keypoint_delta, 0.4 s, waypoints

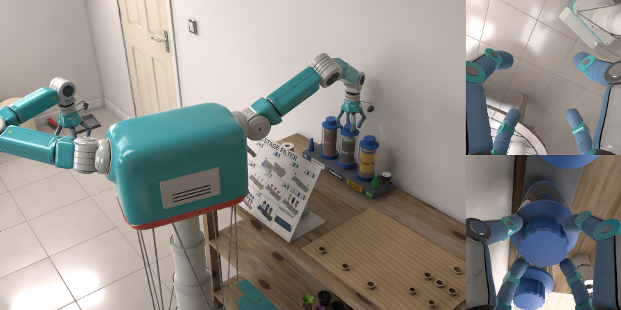R 445 1027 1895, 0 100 1, -100 0 -3, 58, tips 0 -36 123, 35 0 123, 0 35 123, -35 0 123. L -626 913 1649, 0 100 0, 96 0 29, 80, tips 0 46 123, 47 0 123, 0 -47 123, -46 0 123. Base. Camera 1259, -2 52 86, 100 5 0

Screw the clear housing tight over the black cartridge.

R499500500482500532519501468t500505500i497500500m500496500r503500500 L500500500t500499500i500500500m500500500r500500500 B500500500
